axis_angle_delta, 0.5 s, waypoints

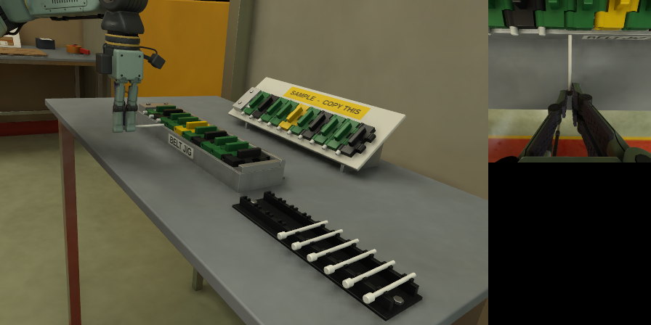R 524 20 52, 0 0 -100, -1 -100 0, 7. Base. Camera 243 -734 269, 59 73 -34, 80 -60 11

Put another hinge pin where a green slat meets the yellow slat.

position: 1.6 0.0 0.0; gripper: 0.0
base: 0.0 0.0 0.0
